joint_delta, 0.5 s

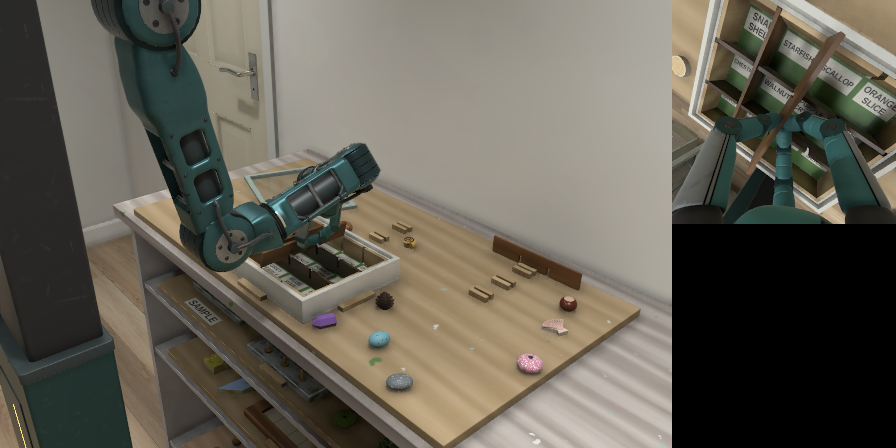R joints 2 5 103 61 -101 104, 400 135 91, 0 33 -94, 2 -94 -33, 2, tips 0 -13 150, 6 4 148, -6 4 148. Torso joints 783. Base. Camera -258 -804 694, 55 71 -45, 79 -62 -1

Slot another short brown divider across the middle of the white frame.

R443503528409508543498t500512494i490494493m510494493
